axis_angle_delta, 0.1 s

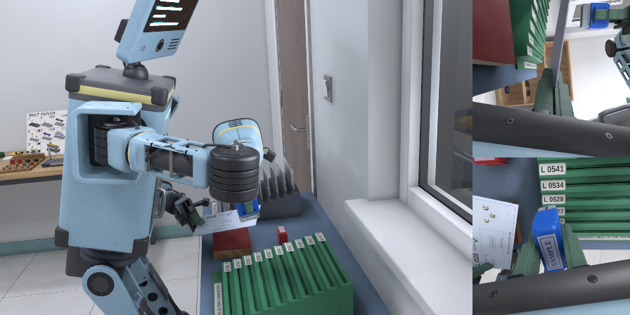R 323 -140 216, 9 7 -99, 19 -98 -5, 26. L 184 46 96, 45 -89 -1, -29 -16 94, 0. Base. Camera 260 -1280 681, 4 96 -27, 99 -6 -8

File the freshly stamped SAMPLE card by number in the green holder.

right position: 0.4 -3.2 4.3; rotation: -0.41 0.61 -0.68 3.7; gripper: 0.0
left position: 1.2 -1.2 1.1; rotation: 0.48 -0.57 -0.67 9.8; gripper: 0.0
base: 0.0 0.0 0.0
